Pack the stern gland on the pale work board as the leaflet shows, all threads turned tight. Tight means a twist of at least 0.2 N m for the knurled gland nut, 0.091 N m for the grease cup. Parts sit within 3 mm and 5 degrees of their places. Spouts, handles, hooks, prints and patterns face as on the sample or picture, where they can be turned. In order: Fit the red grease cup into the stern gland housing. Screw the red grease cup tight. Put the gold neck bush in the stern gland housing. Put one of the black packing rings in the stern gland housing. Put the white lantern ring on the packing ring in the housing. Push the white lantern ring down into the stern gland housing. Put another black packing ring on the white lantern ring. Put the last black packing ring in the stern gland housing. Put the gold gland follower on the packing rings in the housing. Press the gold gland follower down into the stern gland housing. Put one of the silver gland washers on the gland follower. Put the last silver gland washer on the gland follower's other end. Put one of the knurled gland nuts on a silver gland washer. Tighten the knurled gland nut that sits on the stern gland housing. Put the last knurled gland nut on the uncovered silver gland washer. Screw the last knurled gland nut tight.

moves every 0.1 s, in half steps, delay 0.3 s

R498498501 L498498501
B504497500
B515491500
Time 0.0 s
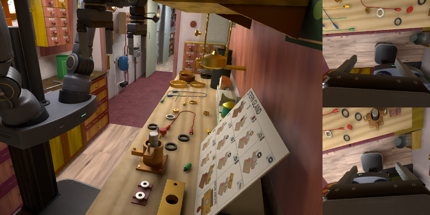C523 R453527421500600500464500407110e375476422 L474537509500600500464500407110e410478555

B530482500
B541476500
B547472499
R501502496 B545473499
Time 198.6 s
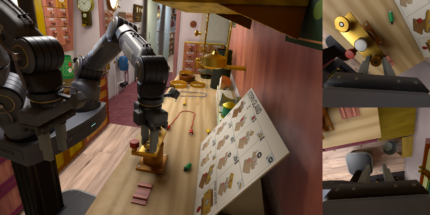C523 R443575357500600500470500405033e383476389 L496586386499600499572500430035e465510456

L499500502499474498500
L499498502
hold
hold
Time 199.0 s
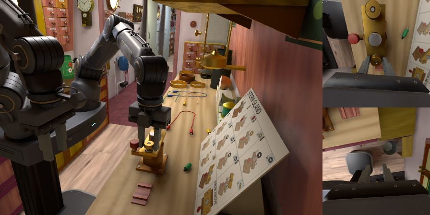C523 R443575357499600500470500405033e383476389 L496587386500600499595499468028e463509455

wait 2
L499498504500544500500
L499498504500586500500
L499498504500606500500
L501498504500608500500
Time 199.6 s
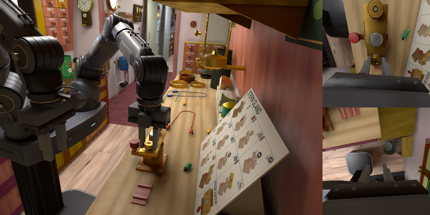C523 R442575357500600500470500405033e383476389 L496587386500600499591500459028e463509455

L501498504500608500500e523516508
L501498502500608500500
L501498502500608500500
L501498502500612500500
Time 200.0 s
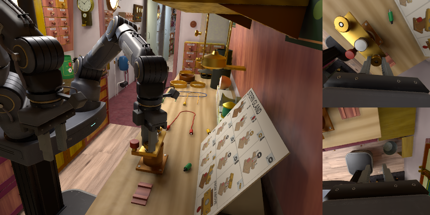C523 R442575357500600500470500405033e383476389 L496587386500600500537500407028e467511457

L501498502500608500500
L501498502500610500500
L502498501500608500500
L500498500500610500500e518520505
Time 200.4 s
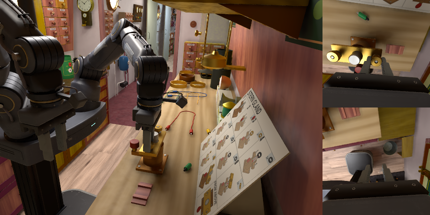C523 R443575357500600500470500405033e383476389 L496587386499600500462500408028e470513459

L500498500499608498500
L500498500498610501500
L500498500498610501500
L499498498498610501500
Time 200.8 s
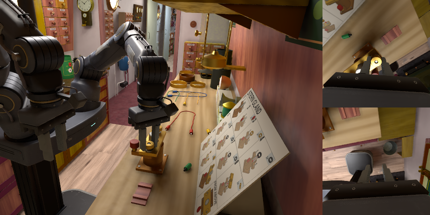C523 R443575357499600500470500405033e383476389 L496587386499600501405500470028e473516460

L499498498498608501500
L498498499498608501500
L498498499498610501500
L498498499498610501500e514516504
